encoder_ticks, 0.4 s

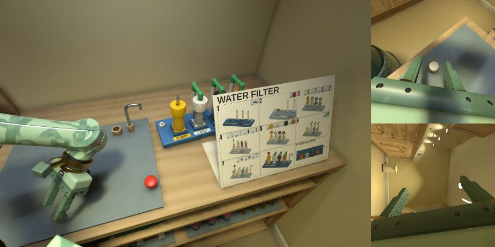R joints 6 22 -120 34 -64 108 -149, -191 -204 744, -79 54 29, 0 -47 88, 110. L joints 80 75 -112 121 138 -129 77, 180 403 941, -70 24 -67, 33 94 0, 46. Torso joints 385. Base. Camera 127 26 1424, 67 23 -71, 33 -94 0
2111,2295,685,2440,1322,3276,350,110,2964,2898,775,3422,3616,575,2919,46,385,0,0,2048

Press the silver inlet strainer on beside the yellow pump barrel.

2111,2296,686,2441,1323,3275,351,110,2954,2898,777,3415,3604,584,2907,46,385,0,0,2048
